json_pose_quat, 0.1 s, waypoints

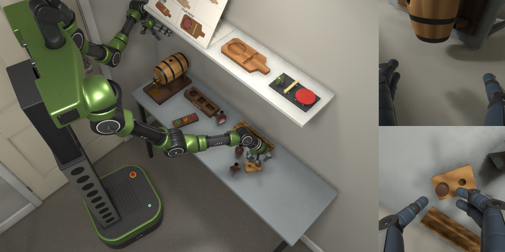R 705 -449 82, 12 -10 -99, -78 61 -16, 46, tips 0 -32 145, 12 31 147, -12 31 146. L 645 463 240, 51 -58 -63, -14 67 -73, 126, tips 0 79 143, 12 -78 144, -12 -78 145. Base. Camera -3 -942 1617, 28 47 -84, 86 -51 0
{"right": {"position": [0.705, -0.449, 0.082], "rotation": [0.034, -0.437, 0.896, -0.070], "gripper": 0.046, "thumb": [0.000, -0.032, 0.145], "index": [0.012, 0.031, 0.147], "middle": [-0.012, 0.031, 0.146]}, "left": {"position": [0.645, 0.463, 0.240], "rotation": [0.218, -0.168, 0.888, -0.368], "gripper": 0.126, "thumb": [0.000, 0.079, 0.143], "index": [0.012, -0.078, 0.144], "middle": [-0.012, -0.078, 0.145]}, "base": [0.000, 0.000, 0.000]}

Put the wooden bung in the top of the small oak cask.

{"right": {"position": [0.707, -0.452, 0.066], "rotation": [0.041, -0.435, 0.897, -0.069], "middle": [-0.012, 0.031, 0.147]}, "left": {"rotation": [0.211, -0.166, 0.888, -0.372], "index": [0.012, -0.079, 0.145]}}
